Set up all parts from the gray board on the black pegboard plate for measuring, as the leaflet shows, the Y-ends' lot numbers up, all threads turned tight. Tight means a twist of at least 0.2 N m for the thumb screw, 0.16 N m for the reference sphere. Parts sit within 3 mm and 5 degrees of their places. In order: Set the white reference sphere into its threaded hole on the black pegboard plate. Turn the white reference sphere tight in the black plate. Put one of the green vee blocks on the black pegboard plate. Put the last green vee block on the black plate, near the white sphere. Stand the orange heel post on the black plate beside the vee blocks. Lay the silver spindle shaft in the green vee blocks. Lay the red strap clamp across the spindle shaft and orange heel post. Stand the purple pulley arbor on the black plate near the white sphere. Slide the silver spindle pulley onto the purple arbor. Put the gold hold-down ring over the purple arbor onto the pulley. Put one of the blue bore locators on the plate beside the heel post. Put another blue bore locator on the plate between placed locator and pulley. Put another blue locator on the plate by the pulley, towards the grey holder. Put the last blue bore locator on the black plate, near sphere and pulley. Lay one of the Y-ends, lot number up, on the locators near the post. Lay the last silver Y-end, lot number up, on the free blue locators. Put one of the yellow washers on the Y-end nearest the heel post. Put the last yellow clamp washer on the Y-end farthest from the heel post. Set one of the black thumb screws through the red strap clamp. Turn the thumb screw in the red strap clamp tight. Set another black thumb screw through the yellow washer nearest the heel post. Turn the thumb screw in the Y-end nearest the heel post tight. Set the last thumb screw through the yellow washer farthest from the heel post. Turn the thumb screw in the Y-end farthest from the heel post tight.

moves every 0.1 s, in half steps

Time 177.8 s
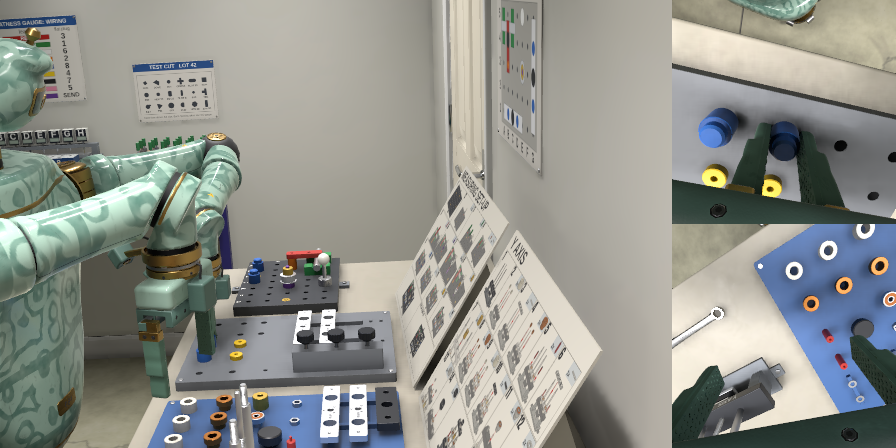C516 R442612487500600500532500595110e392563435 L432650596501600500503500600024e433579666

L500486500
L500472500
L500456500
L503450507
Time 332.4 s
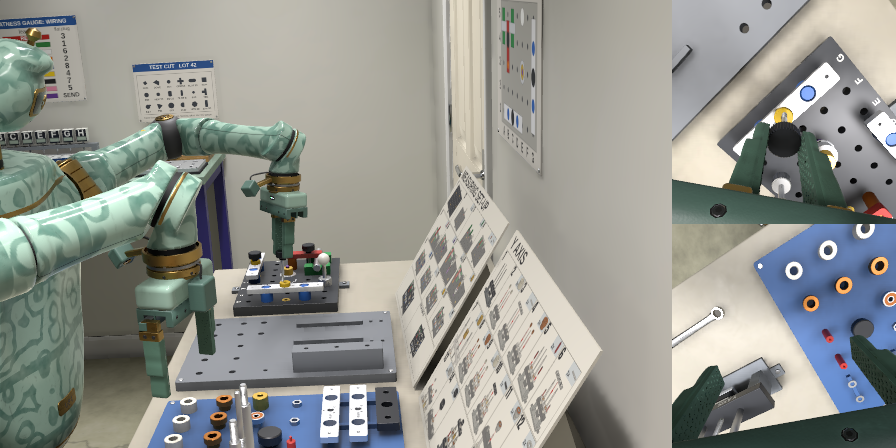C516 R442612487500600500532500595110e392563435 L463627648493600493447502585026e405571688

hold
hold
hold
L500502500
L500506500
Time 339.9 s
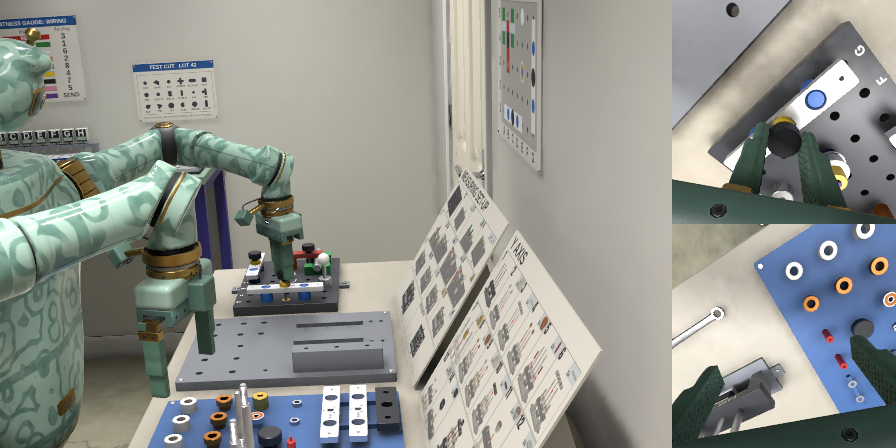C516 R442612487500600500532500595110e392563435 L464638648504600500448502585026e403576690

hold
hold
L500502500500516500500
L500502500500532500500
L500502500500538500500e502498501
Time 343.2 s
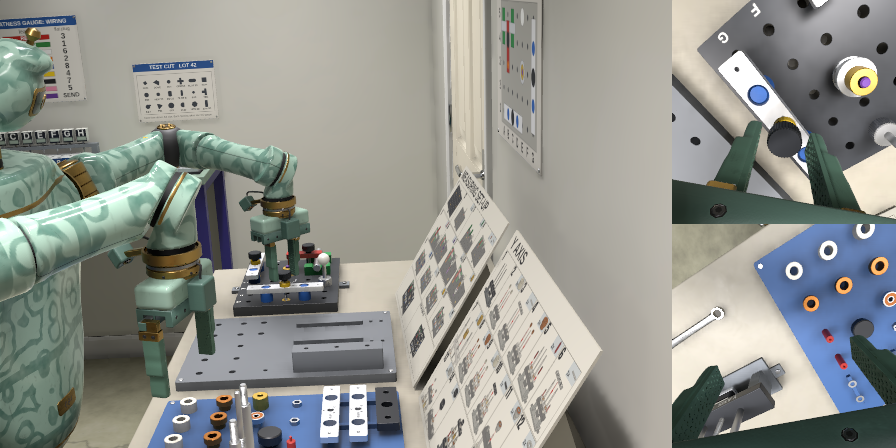C516 R442612487500600500532500595110e392563435 L464638647501600500578499562039e404577689

hold
hold
hold
L498498499500500500461
hold
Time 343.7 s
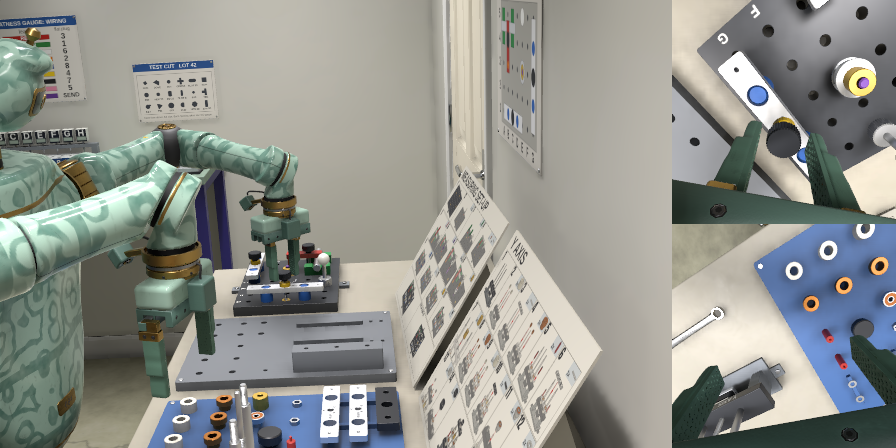C516 R442612487500600500532500595110e392563435 L464638647500600500578500562039e405577689

hold
hold
L500500500500524500500
L498500499500566500500
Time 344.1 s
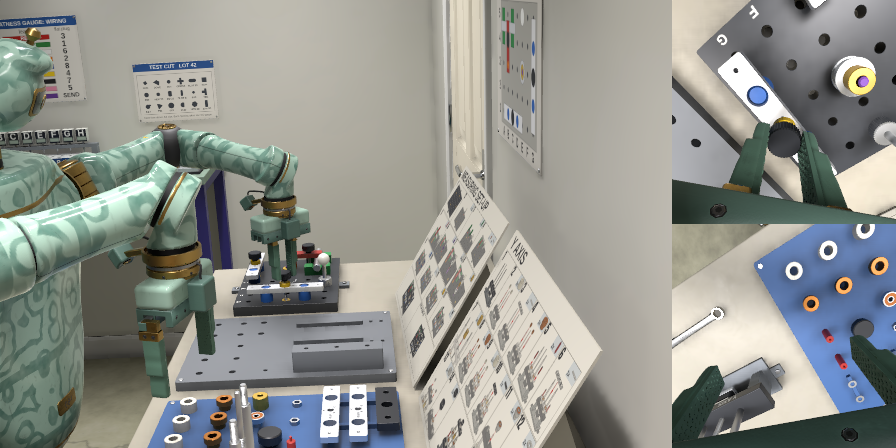C516 R442612487500600500532500595110e392563435 L464638647500600500579500561026e405577689

L498500499500596500500
L500500500500604500500
L500500500500606500500e499500502
L500500500500606500500
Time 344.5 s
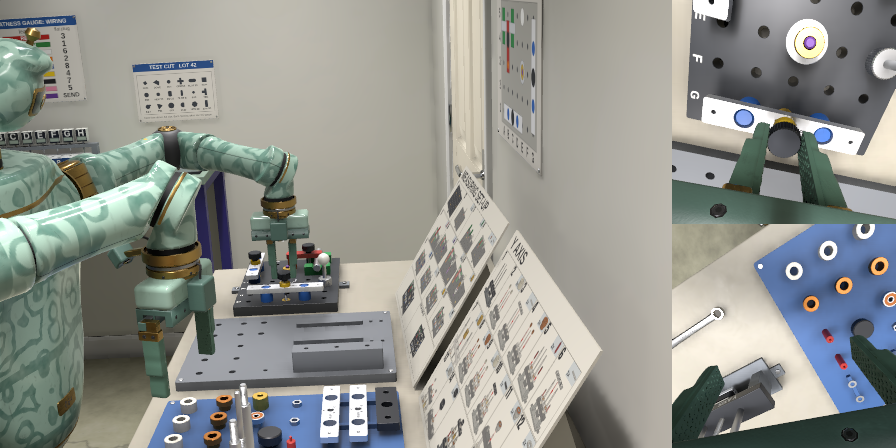C516 R442612487500600500532500595110e392563435 L463638647500600500599500488026e405578689

L500498500500606500500
L500498500500606500500
L500498500500606500500
L500498500500608500500
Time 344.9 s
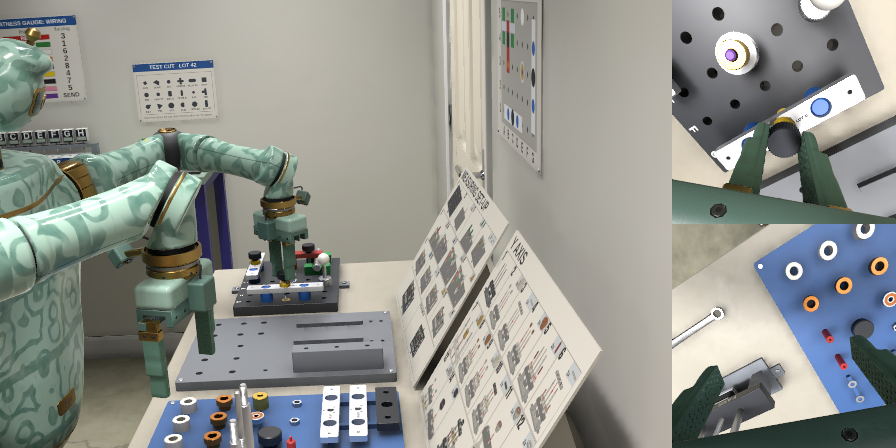C516 R442612487500600500532500595110e392563435 L463638647500600501562500422026e405579689

L500498500500606500500e499496502
L501498498500606500500
L501498498500608500500
L501498498500608500500
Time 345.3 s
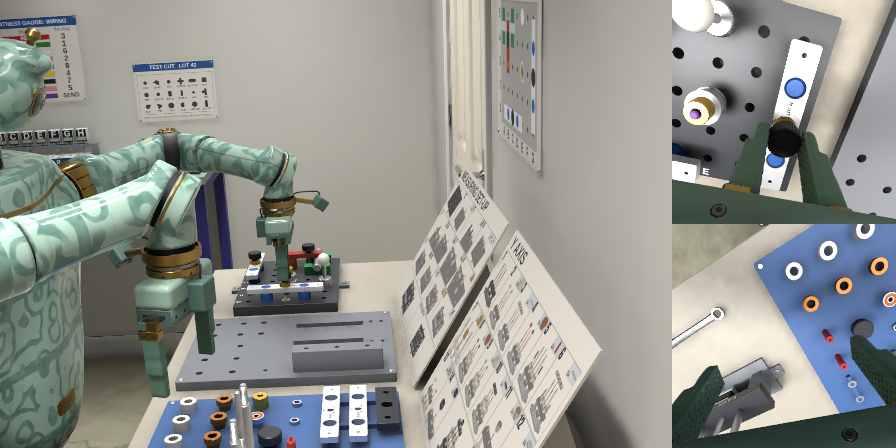C516 R442612487500600500532500595110e392563435 L463638648501600501488501401026e405579690

L501498498500606500500
L501498498499606502500
L501498498499582502500
L501498498500542500500
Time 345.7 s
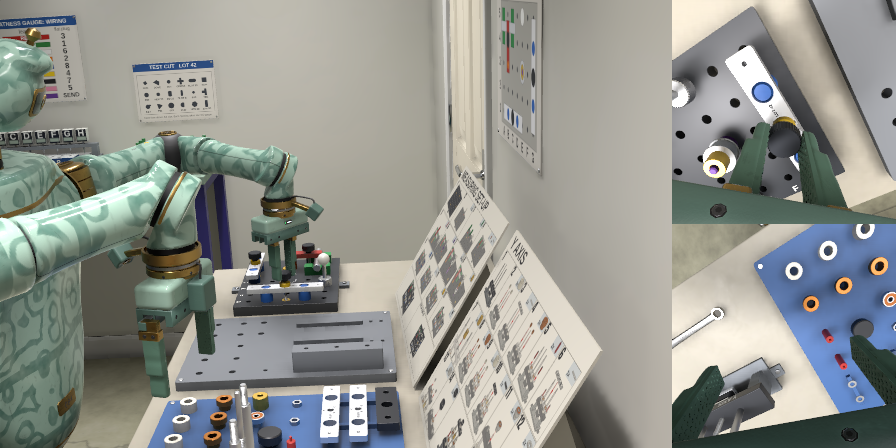C516 R442612487500600500532500595110e392563435 L463638648500600501426501433026e405580690

L501498498498512499511
hold
hold
hold
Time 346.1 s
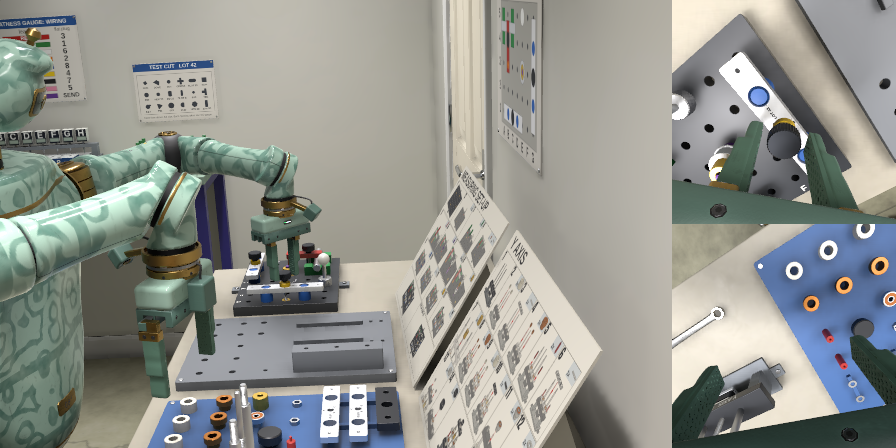C516 R442612487500600500532500595110e392563435 L464638647500600500422501437037e405580690

L498500499500474500500
L498500499500430500500
L498500499500398500500e500490500
L499498502500388500500
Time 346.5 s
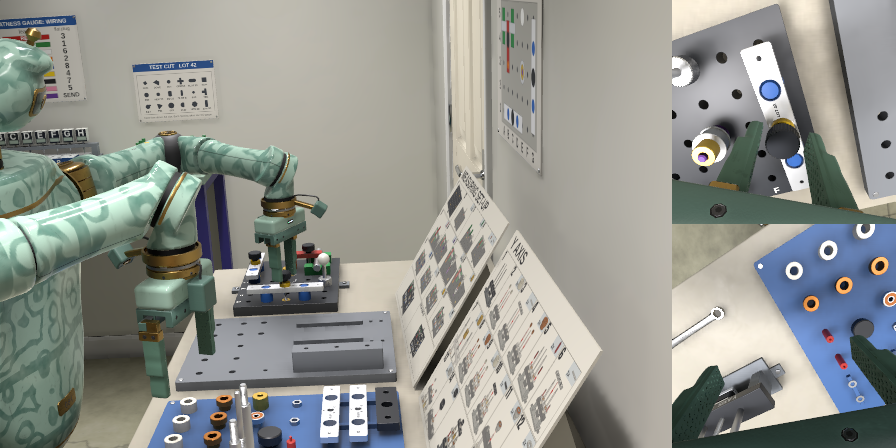C516 R442612487500600500532500595110e392563435 L464638647500600500456500410037e405580689

L499498502500386500500
L498500499500386500500
L500498500500386500500
L500498500500386500500
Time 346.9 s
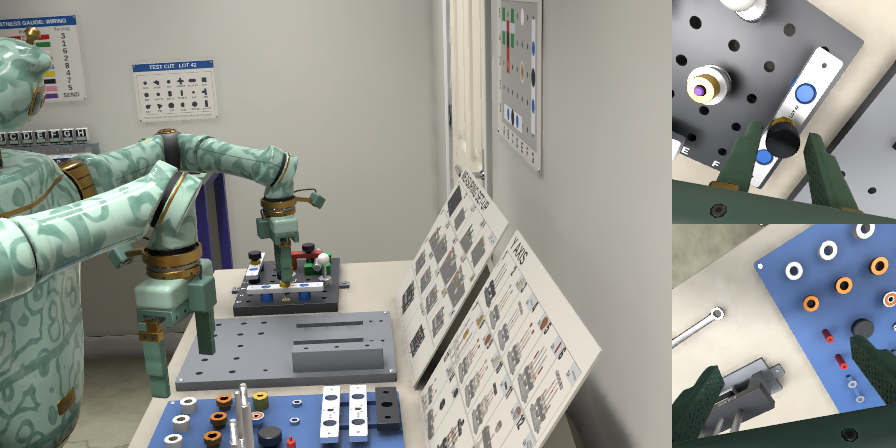C516 R442612487500600500532500595110e392563435 L464638647501600500537500407037e404579690

L498500499502386501500
L498500499502386501500e503492499
L500498500500386500500
L499498502500388500500
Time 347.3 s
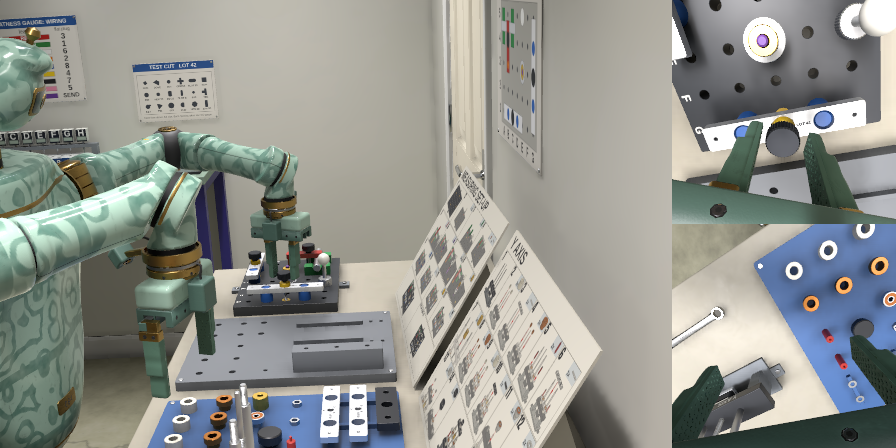C516 R442612487500600500532500595110e392563435 L464638647501600500594500465037e405578689

L497500501500386500500
L498500499500386500500e500490500
L500498500500386500500
L500498500500386500500
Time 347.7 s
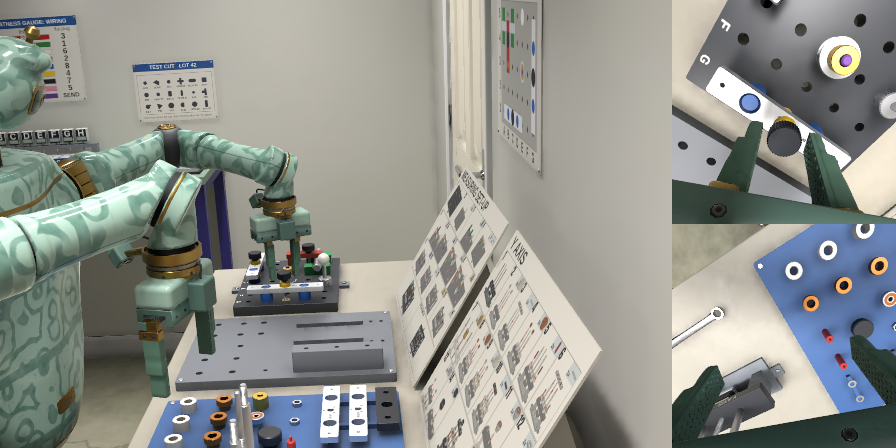C516 R442612487500600500532500595110e392563435 L464638647501600500588499547037e405576689

L497500501500386500500
L500500500500386500500
Re499500502 L500498500500386500500e501490498
L498498499500388500500
